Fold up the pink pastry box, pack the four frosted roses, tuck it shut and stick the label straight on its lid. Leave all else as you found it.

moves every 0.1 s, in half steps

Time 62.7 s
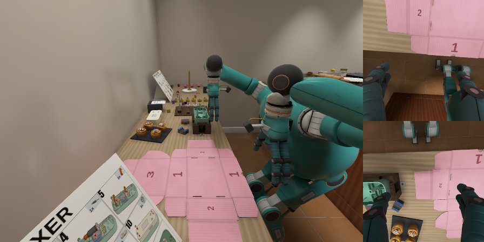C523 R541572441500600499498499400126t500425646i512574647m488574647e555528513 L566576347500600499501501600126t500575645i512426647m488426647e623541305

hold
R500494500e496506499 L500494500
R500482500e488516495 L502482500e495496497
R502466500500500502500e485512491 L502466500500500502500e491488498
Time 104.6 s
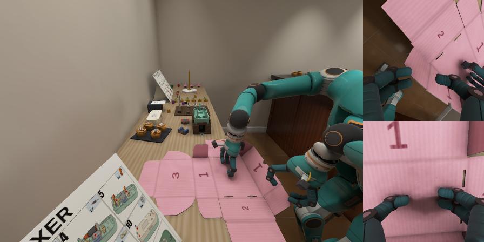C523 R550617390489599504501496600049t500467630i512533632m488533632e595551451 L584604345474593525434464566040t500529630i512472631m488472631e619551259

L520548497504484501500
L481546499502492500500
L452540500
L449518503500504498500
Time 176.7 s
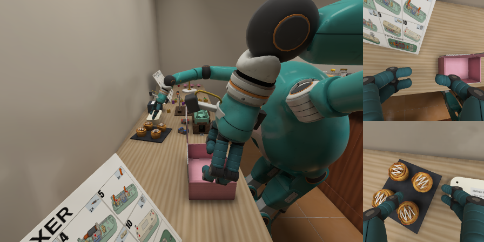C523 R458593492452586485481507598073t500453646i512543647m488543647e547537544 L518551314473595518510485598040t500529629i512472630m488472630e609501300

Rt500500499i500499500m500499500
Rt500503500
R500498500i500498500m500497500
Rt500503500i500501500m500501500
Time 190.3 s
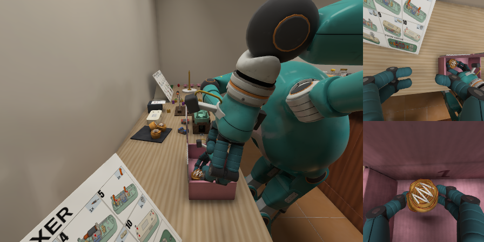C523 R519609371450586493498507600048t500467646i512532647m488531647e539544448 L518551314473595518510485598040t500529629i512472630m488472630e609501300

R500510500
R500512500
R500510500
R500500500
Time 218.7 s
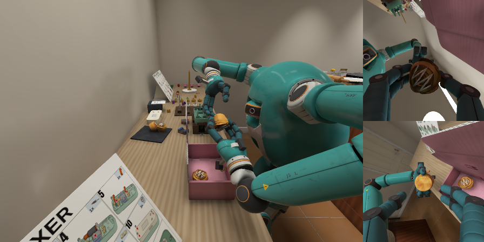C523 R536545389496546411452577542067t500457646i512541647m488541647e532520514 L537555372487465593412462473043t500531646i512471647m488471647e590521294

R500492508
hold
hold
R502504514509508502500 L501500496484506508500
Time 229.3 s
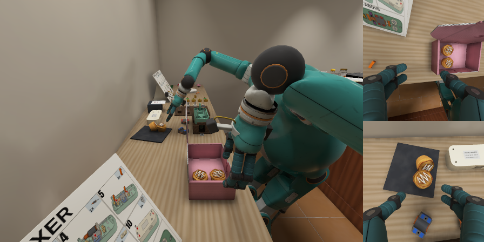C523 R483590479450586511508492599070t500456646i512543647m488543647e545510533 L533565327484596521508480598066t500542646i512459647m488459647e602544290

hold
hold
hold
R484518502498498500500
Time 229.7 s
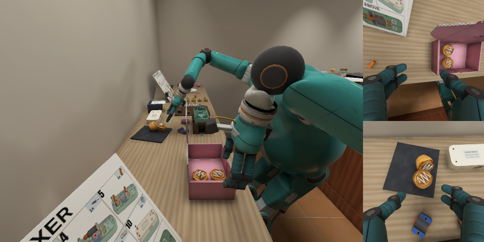C523 R483590479450586511508492599070t500456646i512543647m488543647e545510533 L533565327484596521508480598066t500542646i512459647m488459647e602544290

R470538504e487518489
R466546505
R466542503500498500500
R472546505
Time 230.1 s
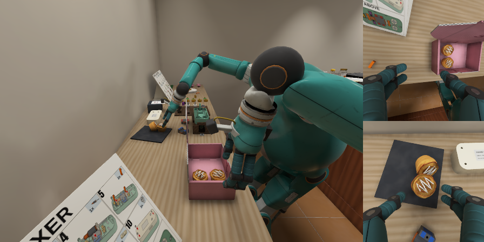C523 R476600480451587510507492599070t500456646i512543647m488543647e541515530 L533565327484596521508480598066t500542646i512459647m488459647e603543290

R474536505
R478536504
R483536504
R488522503
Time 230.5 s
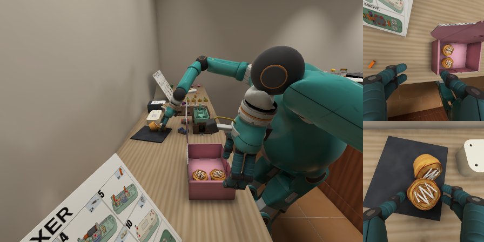C523 R471608481451586510507492599070t500456646i512543647m488543647e539521528 L533565327484596521508480598066t500542646i512459647m488459647e603543290

hold
hold
hold
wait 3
R500498500
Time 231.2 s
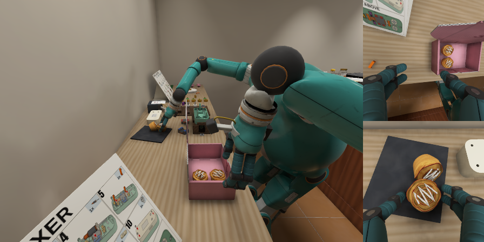C523 R471608481450586510507493599070t500456646i512543647m488543647e538521528 L533565327484596521508480598066t500542646i512459647m488459647e603543290

hold
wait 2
Rt500509500i500493500m500493500
hold
Rt500509500i500493500m500493500
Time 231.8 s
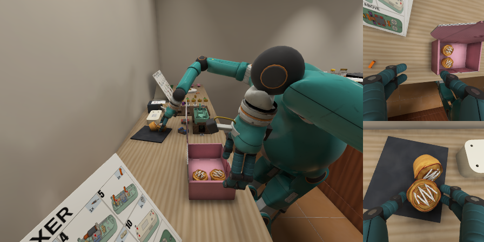C523 R471608481450586510507493599060t500462646i512539647m488539647e538521528 L533565327484596521508480598066t500542646i512459647m488459647e603543290

Rt500508500i500494500m500494500
Ri500494500m500494500
Ri500494500m500494500
Rm500494500
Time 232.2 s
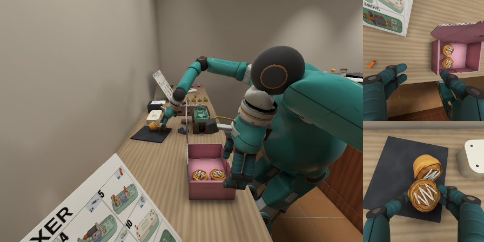C523 R471608481450586510507493599048t500468646i512533647m488533647e538521528 L533565327484596521508480598066t500542646i512459647m488459647e603543290

Rm500495500
hold
hold
R506484499
R510466499
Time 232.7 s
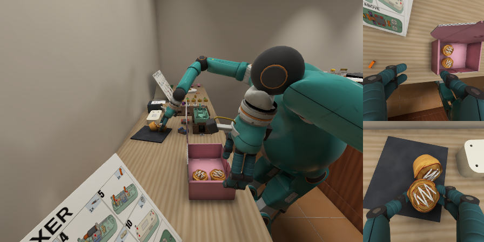C523 R472607481451586510507493599046t500468646i512531647m488530647e539520529 L532565327484596521508480598066t500542646i512459647m488459647e603543290

R510448499
R508440498e514462507
R505434497e516458506
R506436499e516464506
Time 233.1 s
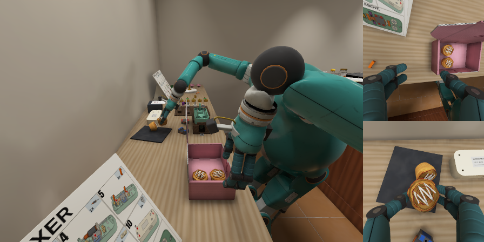C523 R473594481450586510507493600045t500468646i512530647m488530647e542513530 L533565327484596521508480598066t500542646i512459647m488459647e602543290

R504458499 Le496502501
hold
hold
hold
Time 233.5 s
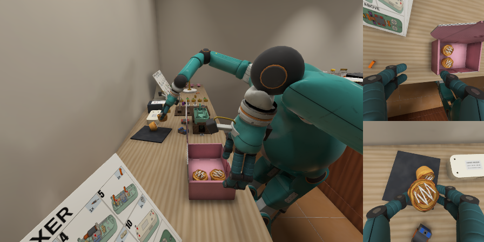C523 R474589480451586510507493600045t500468646i512530647m488530647e543511531 L532565327484596521508480598066t500542646i512459647m488459647e602544290

hold
R527472483500502500500
R555448465500504500500
R577454447500508500500
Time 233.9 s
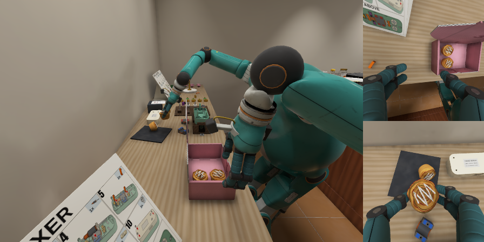C523 R480583477450586510508493599045t500468646i512530647m488530647e544507531 L532565327484596521508480598066t500542646i512459647m488459647e602544290

R587480436500512500500e491472463
R591494429500514500500e482472447
R591496427500516500500
R593496429501516498500
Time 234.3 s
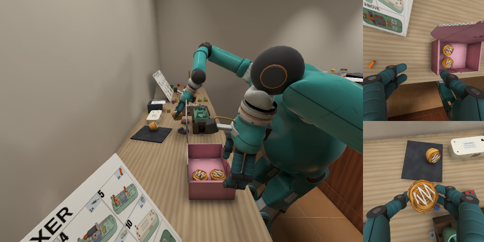C523 R499580462451586515518493598045t500468646i512530647m488530647e541501521 L532565327484596521508480598066t500542646i512459647m488459647e602544290

R591496429500516498500
R591498427500516500500e479482408
R588498426500516500500e484480397
R578498418500512498500e489488391 L500500500
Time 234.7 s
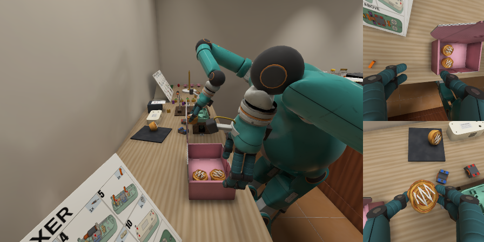C523 R519580446453586521529493595045t500468646i512530647m488530647e537498501 L532565327484596521508480598066t500542646i512459647m488459647e602544290

R565500409e495494390
R551504402500496498500
R537504396500484500500
R519510390500474500500
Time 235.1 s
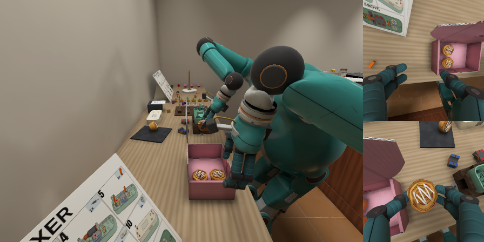C523 R531580425453586520527493596045t500468646i512530647m488530647e537498478 L532565327484596521508480598066t500542646i512459647m488459647e602544290

R505516389500470500500
R493520392498474500500
R484524397498480500500
R475526401
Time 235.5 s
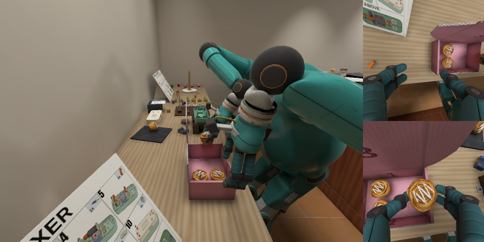C523 R530584402451586511509492599045t500468646i512530647m488530647e539504461 L532565328484596521508480598066t500542646i512459647m488459647e602544290

R471526410500496500500e518534433
R480516445
R491504482
hold
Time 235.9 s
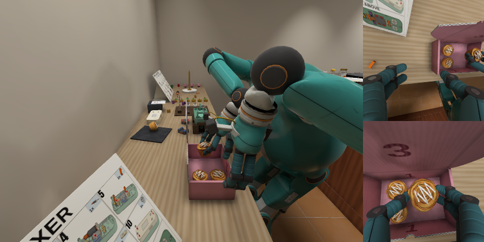C523 R527588389450586511507492599045t500468646i512530647m488530647e541509451 L532565327484596521508480598066t500542646i512459647m488459647e602544290

hold
R500500502498500500500
R500510500
R496536501
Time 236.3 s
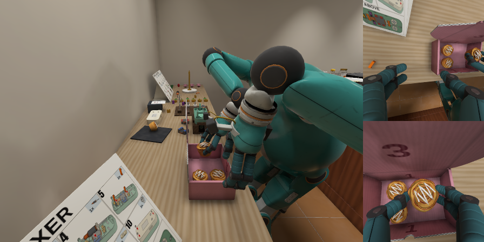C523 R526589389450586510507493600045t500468646i512530647m488530647e541510451 L533565327484596521508480598066t500542646i512459647m488459647e602544290

R492560502
R486564503500502500500
R480556503
R474546505
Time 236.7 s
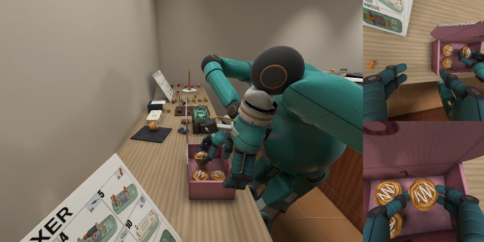C523 R523601390450586510508493599045t500468646i512530647m488530647e540518450 L532565327484596521508480598066t500542646i512459647m488459647e602544290

R475536506
R484520504
hold
hold
hold
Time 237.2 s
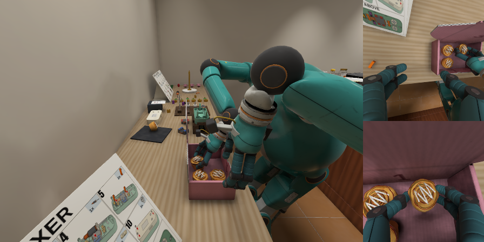C523 R520606391450586510508493599045t500468646i512530647m488530647e539521450 L533565327484596521508480598066t500542646i512459647m488459647e602544290

hold
R500500500
R500504500
R500508500
R500510500
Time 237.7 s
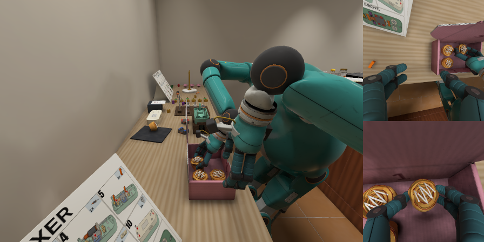C523 R520607391450586510508493599045t500468646i512530647m488530647e539522450 L533565327484596521508480598066t500542646i512459647m488459647e602544290

R500510500
R500510500
R500508500
R500506500
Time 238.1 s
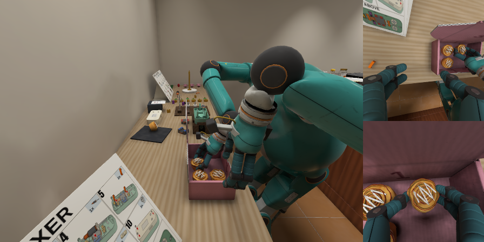C523 R520609391450586510508493599045t500468646i512530647m488530647e539523449 L533565327484596521508480598066t500542646i512459647m488459647e602544290

hold
hold
Rt500499500i500501500m500502500
Rt500490500i500511500m500511500
Rt500488499i500513499m500513499
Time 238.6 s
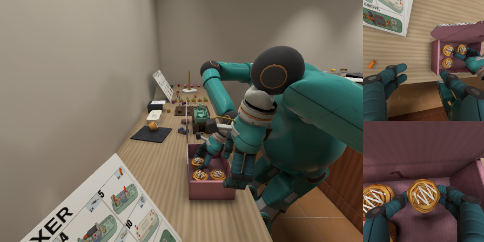C523 R520610391450586510508493599055t500463646i512535647m488535647e539523449 L533565327484596521508480598066t500542646i512459647m488459647e602544290

Rm500510499
Rt500497500i500503500m500503500
Rt500501500i500499500
hold
R502498500m500499500
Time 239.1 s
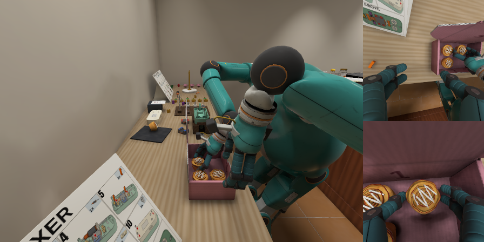C523 R520610391450586510508493599065t500459645i512541646m488541647e539523449 L533565327484596521508480598066t500542646i512459647m488459647e602544290

R502494500
R502494500
hold
hold
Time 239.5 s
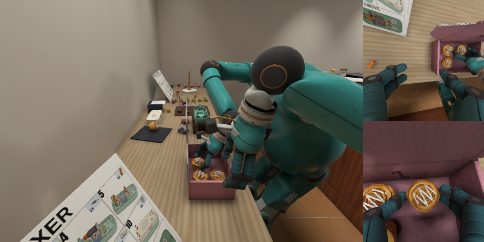C523 R520609390450586510508493599065t500459645i512541646m488540647e539523449 L533565327484596521508480598066t500542646i512459647m488459647e602544290

R516472496t500498500i500501500m500502500
R530442495
R530420496
R524414506
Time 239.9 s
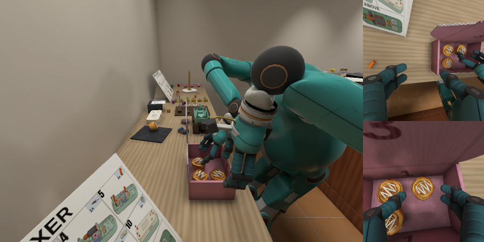C523 R526596390450586510508493599067t500457645i512541646m488542647e540516450 L533565327484596521508480598066t500542646i512459647m488459647e602544290

R526424537
R530442571500502500500e492440558
R530456600500508500500e490444575 Le502498500
R523466616501516498500e488456583
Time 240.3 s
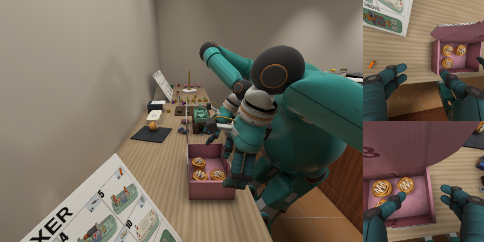C523 R532583407450586511511494599068t500457645i512541646m488542647e539503462 L533565327484596522508480598066t500542646i512459647m488459647e602543290

R511476623501528498500e489470585
R494478623502534500500e492472591
R478488623502528500500e493482603
R460492618500516500500e498490614
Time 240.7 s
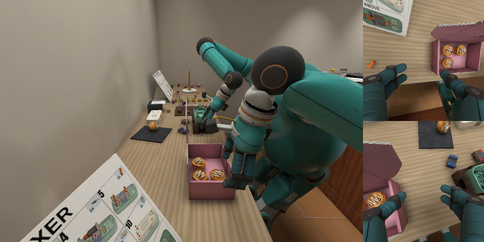C523 R529579433454586521531494595068t500457645i512541646m488542647e537497483 L533565327484596522508480598066t500542646i512459647m488459647e603543290

R439500609500502502500e504498619
R421502596500490506500
R408506585499480513500
R400510577498474515500 L500502500
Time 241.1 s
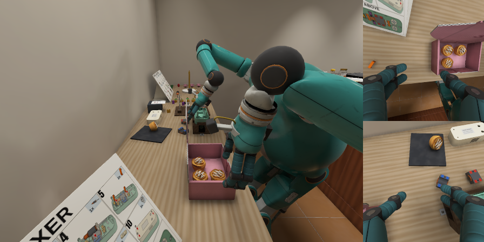C523 R511580454447583515522496598068t500457645i512541646m488542647e538498509 L533565327484596522508480598066t500542646i512459647m488459647e603543290

R397510574498472517500
R399510573496472517500e537524598
R402512570496470517500
R404514568497470519500
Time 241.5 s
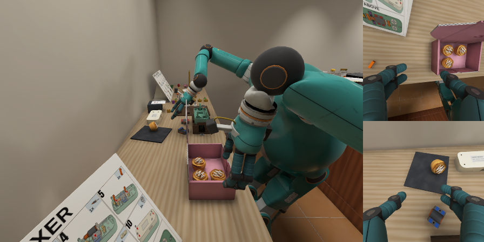C523 R491582467437577502503500600068t500457645i512541646m488542647e546505531 L533565328484596522508480598066t500542646i512459647m488459647e602544290

R403518566497470519500
R405522566496470517500e530534554
R405522566496468517500e523532542
R412522560496470517500e516528529
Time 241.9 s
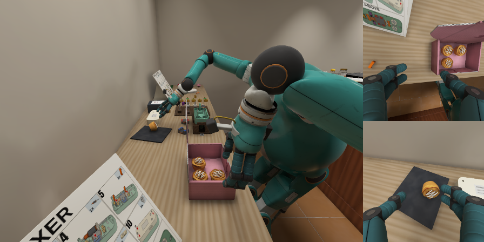C523 R468587483428567483478500597068t500457645i512541646m488542647e552512543 L533565328484596521508480598066t500542646i512459647m488459647e603543290

R446516539497482511500
hold
R498496499499500502500
hold
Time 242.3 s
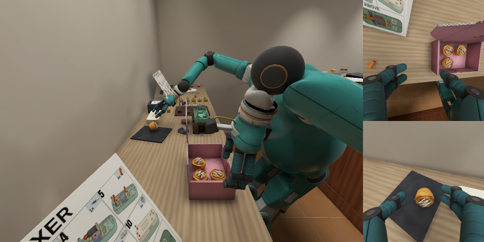C523 R464588486426564478472501596068t500457645i512541646m488542647e553515545 L533565327484596521508480598066t500542646i512459647m488459647e602544290

hold
hold
hold
R500500498
R499500496
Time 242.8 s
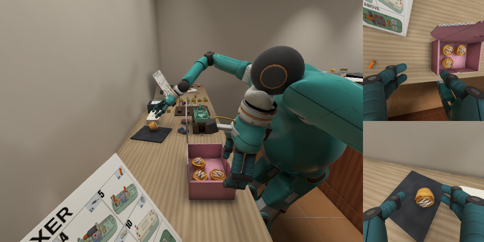C523 R463588486426564478473501596068t500457645i512541646m488542647e553515545 L533565327484596521508480598066t500542646i512459647m488459647e602544290

hold
hold
hold
R496524499499500504500
R489546499500500506500
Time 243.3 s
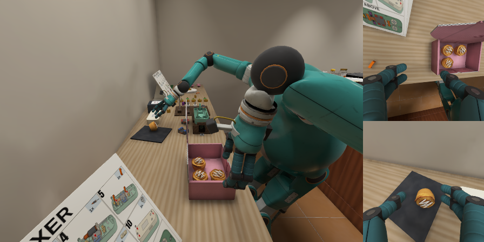C523 R463589486425563478473501596068t500457645i512541646m488542647e552517545 L533565327484596521508480598066t500542646i512459647m488459647e602544290

R487556499500500506500
R489548497
R491544496499500504500
R491538496
